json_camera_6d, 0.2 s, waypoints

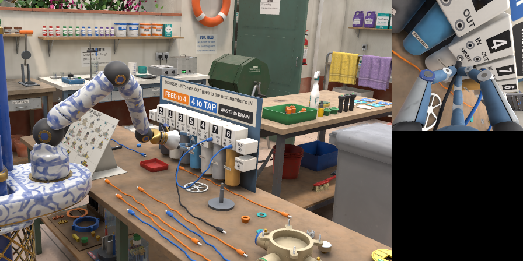R -19 63 1937, 81 19 56, 59 -27 -76, 4, tips 0 -11 145, 7 4 145, -9 6 146. Base. Camera 741, 4 -96 -26
{"arm": {"position": [-0.019, 0.063, 1.937], "rotation": [-0.005, -0.945, 0.328, 0.592, -0.267, -0.760], "gripper": 0.004, "thumb": [0.000, -0.011, 0.145], "index": [0.007, 0.004, 0.145], "middle": [-0.009, 0.006, 0.146]}, "base": [0.000, 0.000, 0.000]}

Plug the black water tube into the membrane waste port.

{"arm": {"position": [-0.009, 0.060, 1.944], "rotation": [-0.005, -0.945, 0.328, 0.593, -0.267, -0.760], "gripper": 0.000, "thumb": [0.000, -0.007, 0.144], "index": [0.004, 0.002, 0.142], "middle": [-0.004, 0.002, 0.142]}, "base": [0.000, 0.000, 0.000]}
